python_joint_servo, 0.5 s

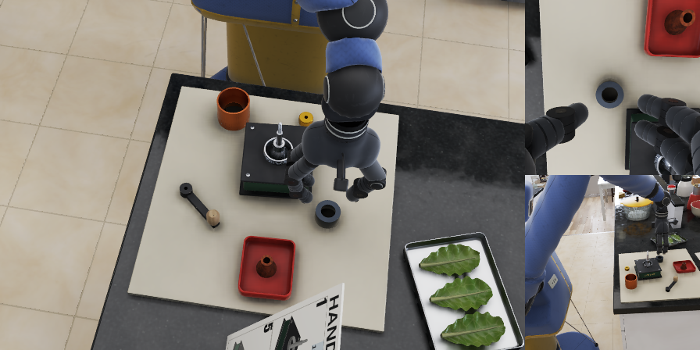R joints 145 -5 -132 96 -38 51 -78, 700 168 103, -1 -2 -100, 2 -100 2, 51, tips 0 -38 177, 15 36 178, -15 36 178. Torso joints 482. Camera 1299 131 1122, -51 -6 -86, -15 99 2
arm.servo_j([2.532, -0.087, -2.307, 1.671, -0.655, 0.884, -1.358])
arm.gripper.move(0.051)
arm.move_thumb(0.000, -0.038, 0.177)
arm.move_index(0.015, 0.036, 0.178)
arm.move_middle(-0.015, 0.036, 0.178)
torso.move(0.482)

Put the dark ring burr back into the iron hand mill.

arm.servo_j([2.513, -0.108, -2.338, 1.688, -0.597, 0.836, -2.025])
arm.move_thumb(0.000, -0.038, 0.176)
torso.move(0.483)
